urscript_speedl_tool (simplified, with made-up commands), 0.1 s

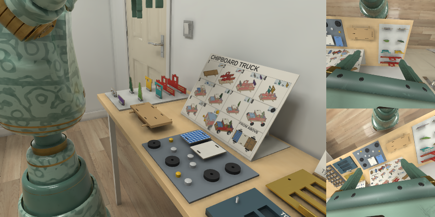R -27 -10 758, 0 100 0, -28 0 96, 110. L -112 30 1092, 0 100 0, -28 0 96, 110. Base. Camera 450, 0 39 92, 100 0 0

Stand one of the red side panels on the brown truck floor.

right: speedl(in_tool([0.000, 0.000, 0.000, 0.00, 0.00, 0.00]), a=5)
right: rq_move(0)
left: speedl(in_tool([0.000, 0.000, 0.000, 0.00, 0.00, 0.00]), a=5)
left: rq_move(0)
set_base([0.116, -0.026, 0.04])
